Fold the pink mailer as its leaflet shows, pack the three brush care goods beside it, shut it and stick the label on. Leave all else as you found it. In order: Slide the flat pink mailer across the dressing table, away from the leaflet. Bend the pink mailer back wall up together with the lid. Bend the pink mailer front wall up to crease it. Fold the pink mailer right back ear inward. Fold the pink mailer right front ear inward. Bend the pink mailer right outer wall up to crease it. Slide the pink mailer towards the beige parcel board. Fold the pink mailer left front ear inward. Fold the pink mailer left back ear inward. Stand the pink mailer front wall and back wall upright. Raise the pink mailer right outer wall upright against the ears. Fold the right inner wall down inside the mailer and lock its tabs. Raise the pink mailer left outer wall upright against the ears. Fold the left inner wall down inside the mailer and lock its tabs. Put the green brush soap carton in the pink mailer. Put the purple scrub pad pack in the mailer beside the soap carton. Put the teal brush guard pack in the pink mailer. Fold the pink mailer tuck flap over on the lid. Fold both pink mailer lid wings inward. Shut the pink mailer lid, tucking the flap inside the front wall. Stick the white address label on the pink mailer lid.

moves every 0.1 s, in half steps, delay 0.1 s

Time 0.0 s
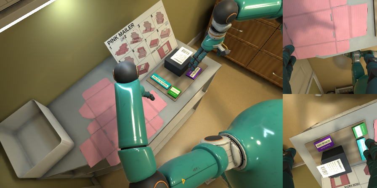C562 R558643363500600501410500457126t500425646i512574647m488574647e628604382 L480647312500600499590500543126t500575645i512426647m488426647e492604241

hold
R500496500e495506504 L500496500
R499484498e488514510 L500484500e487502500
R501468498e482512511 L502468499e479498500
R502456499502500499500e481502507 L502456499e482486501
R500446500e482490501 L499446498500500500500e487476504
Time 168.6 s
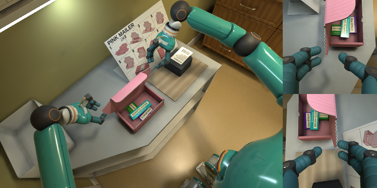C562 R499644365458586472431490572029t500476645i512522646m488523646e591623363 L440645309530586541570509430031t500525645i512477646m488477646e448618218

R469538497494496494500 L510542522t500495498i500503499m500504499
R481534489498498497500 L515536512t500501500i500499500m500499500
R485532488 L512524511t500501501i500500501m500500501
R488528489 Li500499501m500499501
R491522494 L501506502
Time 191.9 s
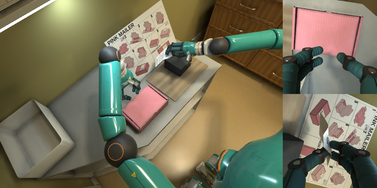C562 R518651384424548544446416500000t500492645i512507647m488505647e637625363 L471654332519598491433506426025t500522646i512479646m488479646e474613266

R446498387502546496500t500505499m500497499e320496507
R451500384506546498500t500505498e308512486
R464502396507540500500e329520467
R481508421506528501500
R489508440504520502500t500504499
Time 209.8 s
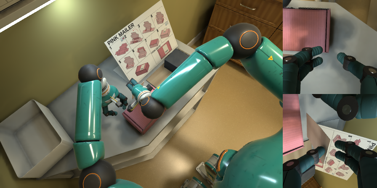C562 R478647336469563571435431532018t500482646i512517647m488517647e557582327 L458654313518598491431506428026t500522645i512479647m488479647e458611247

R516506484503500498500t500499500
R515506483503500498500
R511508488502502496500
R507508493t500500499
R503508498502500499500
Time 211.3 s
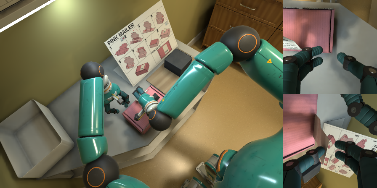C562 R485653329471561573434432530019t500481646i512517647m488517647e555582325 L460655317520597489431506428026t500522645i512479647m488479647e461611251

R529528471 L533514538498500494500e532504541
R527532472 L534516537499500496500e532500541
R527536475t500501500 L536518536
R523538480 L538522535499500498500
R516538484 L537524533
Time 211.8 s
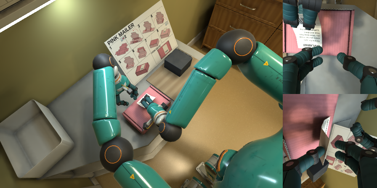C562 R493662321470561573434432530018t500482646i512517647m488517647e553585324 L471660328525596487431508428026t500522645i512479647m488479647e472613265

R513538487e486516490 L539528534
R511530491 L541530533
R506520494t500499500 L539528529
R503512498 L525518519
hold
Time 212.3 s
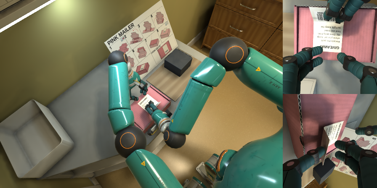C562 R495669319471561573434432531018t500482646i512517647m488517647e550589323 L481666336525596486431508428026t500522645i512479647m488479647e479617271

hold
hold
Rt500500499
hold
hold
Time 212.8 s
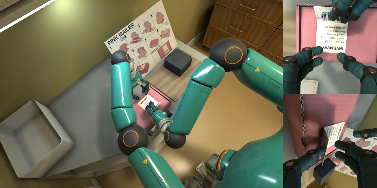C562 R496670319471561573434432531019t500482645i512517647m488517647e550589323 L482667337525596487431508428026t500522645i512479647m488479647e480617272

R499500503
hold
hold
Rt500500501
hold
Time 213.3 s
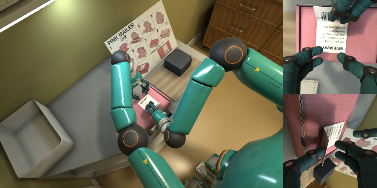C562 R496670319471561573434432531018t500482645i512517647m488517647e550589323 L482667337525596487431508428026t500522645i512479647m488479647e480617272

L492492496
L478476486
R498498501t500499500 L467466476
R495492503 L464466471
R493486507 L463470467501500502500
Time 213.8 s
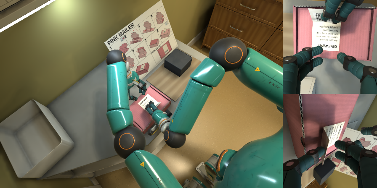C562 R496670319471561573434432531018t500482646i512517647m488517647e550589323 L477663334525596487431508428026t500522645i512479647m488479647e477615269

R489480509 L463474462503500505500e456482455
R488476511 L462480458502500506500e457482450
R486472512 L458482456502500506500
R486470514 L455484451503500505500
R484466516 L453484447503500505500
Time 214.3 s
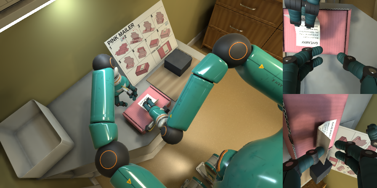C562 R493664322471561573434432531019t500481645i512517647m488517647e552586324 L467657323521597489431507428026t500522645i512479647m488479647e466611258

R484468513t500501500 L464490457502500503500
R484468513 L482496481501500502500
R486468514
R486468514e509484499 L501500502
R486470514e508484497
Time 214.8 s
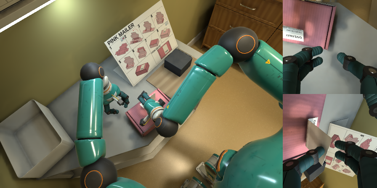C562 R489655326471561573434432531019t500481646i512517647m488517647e555583325 L459654315518598491431506428026t500522645i512479647m488479647e459610248

R486474514
R484478516
R484484516
R484488516
R486492514
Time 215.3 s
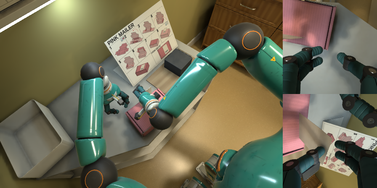C562 R484649330471561573434432531019t500482646i512517647m488517647e557580326 L459654315518598491431506428026t500522645i512479647m488479647e459610248

R488494511
R494498506
hold
R500500500
hold
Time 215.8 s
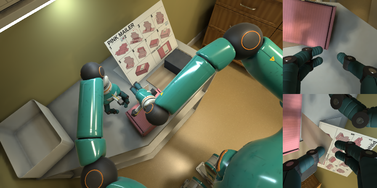C562 R482647332471561573434432531019t500482646i512517647m488517647e557581326 L459654315518598491431506428026t500522645i512479647m488479647e459610248

hold
hold
hold
R502500503495502496500
R503500508491504494500
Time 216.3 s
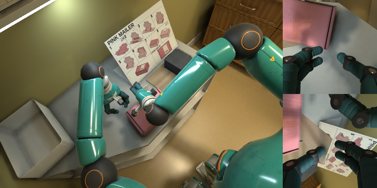C562 R482647332471562573433432531019t500482646i512517647m488517647e557581326 L459654315518598491431506428026t500522645i512479647m488479647e459610248

R504502509490504492500
R504502509490502492500
R504502509490502492500
R504502509491504494500
R503500505495502496500
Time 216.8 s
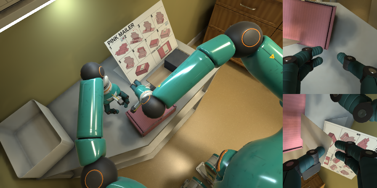C562 R483648334477570568430440538019t500482646i512517647m488517647e558582329 L459654315518598491431506428026t500522645i512479647m488479647e459610248

hold
hold
hold
R496502505
R494504509
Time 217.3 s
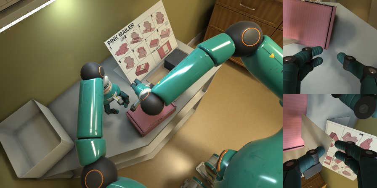C562 R483648335479571567429442540019t500482646i512517647m488517647e558582329 L459654315518598491431506428026t500522645i512479647m488479647e459610248

R496506508
R496508505
R498510501
R503512498e497498495
R506512494
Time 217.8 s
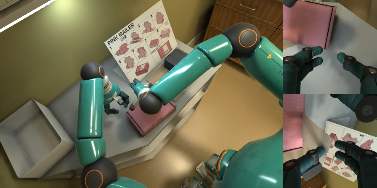C562 R482650336479571567430442540018t500482645i512517647m488517647e558583330 L459654315518598491431506428026t500522645i512479647m488479647e459610248

R508512490
R510516486
R512518482
R516520480
R516522477t500499500
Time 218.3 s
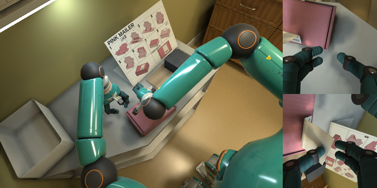C562 R485654333479571567430442540018t500482645i512517647m488517647e557583329 L459654315518598491431506428026t500522645i512479647m488479647e459610248

R518524476
R519524478
R511514488
R504504495
hold
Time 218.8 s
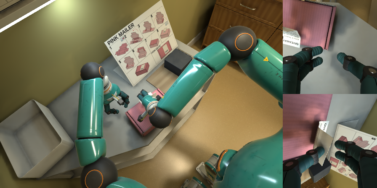C562 R489659328479571567430441540019t500481645i512517647m488517647e556585329 L459654315518598491431506428026t500522645i512479647m488479647e459610248

hold
R501498497500502500500
R504498495t500501500
R504496492
R506496494
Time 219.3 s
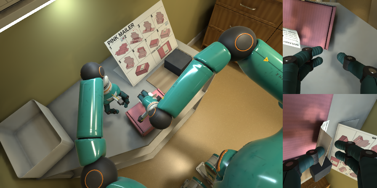C562 R490659327480571567430442541019t500482645i512517647m488517647e556585328 L459654315518598491431506428026t500522645i512479647m488479647e459610248

hold
hold
hold
R499500496509494506500
R503498493519488514500
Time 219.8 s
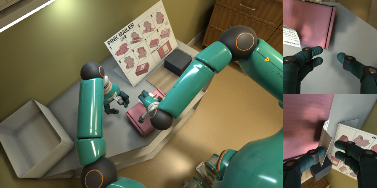C562 R490659326479571568430441540018t500482645i512517647m488517647e556584328 L459654315518598491431506428026t500522645i512479647m488479647e459610248

R504498492526490517500t500499500e491486475
R504496492526498517500
R504496492524500518500
R506498494521500517500
hold
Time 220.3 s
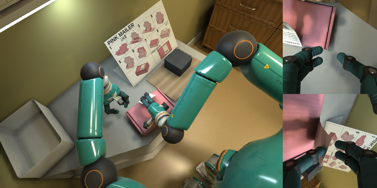C562 R491657324465550579439424521019t500481645i512517647m488517647e553583322 L459654315518598491431506428026t500522645i512479647m488479647e460610248

R502498499504500502500
hold
hold
R502500496
R504498492t500501500
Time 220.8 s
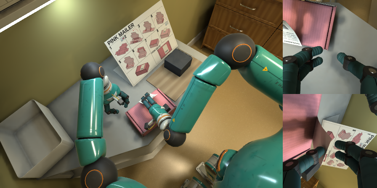C562 R491657324464546581441421518019t500481645i512517647m488517647e551583320 L459654315518598491431506428026t500522645i512479647m488479647e459610248

R509498489
R511498488
R512500485
R510502486
R510506486
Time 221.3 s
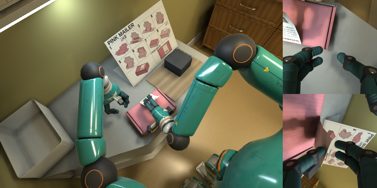C562 R494657321464546581441421518018t500482645i512517647m488517647e551582319 L459654315518598491431506428026t500522645i512479647m488479647e459610248

R508510487
R508512490
R507512493
R504512495t500499500
R502510496e494504492
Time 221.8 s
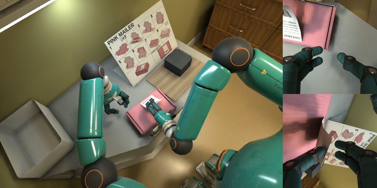C562 R496659318464546581441421518018t500482645i512517647m488517647e550584318 L459654315518598491431506428026t500522645i512479647m488479647e459610248

Re497498492
hold
hold
hold
hold
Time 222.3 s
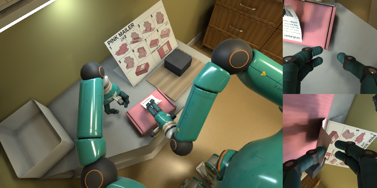C562 R496660318464546581441421518019t500481645i512517647m488517647e549584317 L459654315518598491431506428026t500522645i512479647m488479647e460610248

hold
R503506498 L522508514498506497500
R504512495t500501500 L543516529496514493500
R504518495 L553522537496518493500
R503518498 L554522534496516493500
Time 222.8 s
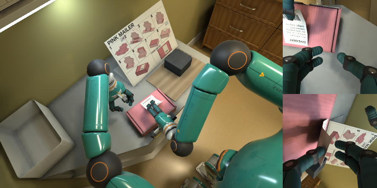C562 R497662317464546581441421518019t500482645i512517647m488517647e548585317 L465656319520597488426507433026t500522645i512479647m488479647e462611253

R502518496 L557522534497512495500
R504516495 L559524538498510497500
R504518495 L564526542e539508544
R504520495 L565528540e537506538
R504520495 L554528531
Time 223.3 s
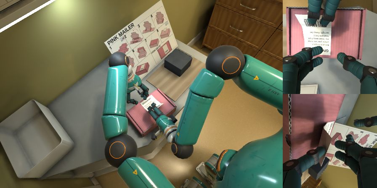C562 R498668316464546581441421518018t500482645i512517647m488517647e546590316 L484664331522596483421508440026t500522645i512479647m488479647e474615267

R504516495t500499500 L538532518
R502512496 L522540504
R502506499 L511540495
L501534494
R500502500 L501528497
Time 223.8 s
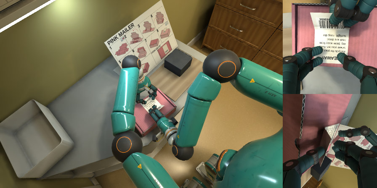C562 R498670315464546581441421518019t500482645i512517647m488517647e545591315 L490673332522596483421508439026t500522645i512479647m488479647e475620268

L500522500
L501516502
R500500500 L500516500
hold
Lm500499501
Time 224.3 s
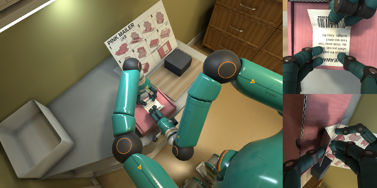C562 R498671315464546581441421518019t500481646i512517647m488517647e545592315 L490675332522596484421508439026t500523645i512479647m488480646e475622268

Rt500501500
R499500503499500498500 Lt500499501
R500502500490500492500 Lm500498501
R500502500480500484500
R498504501475500481500e522486533
R498504501471500478500
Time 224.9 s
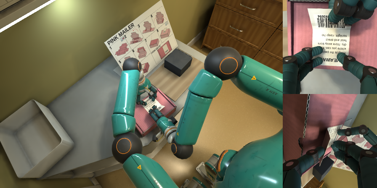C562 R499671314467554577437426524019t500481646i512517647m488517647e547591318 L489675332522596484421508439026t500522645i512479647m488479646e475622268

R498504501471500478500
R498504501472500480500t500501499
R498506501472500480500
R500506500472500480500
R500506500472500480500e516504523 Lt500500501
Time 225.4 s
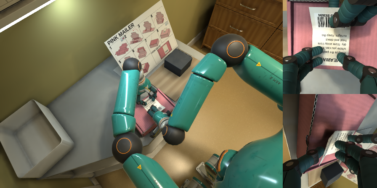C562 R499673314480577560424449540019t500482645i512517647m488517647e553590328 L489675332522596484421508439026t500522645i512479647m488479646e475622268

R500506500474500479500
R502504499480500484500t500499501
R502502496490500492500
R506502494495500496500
R507502493 Lt500501501
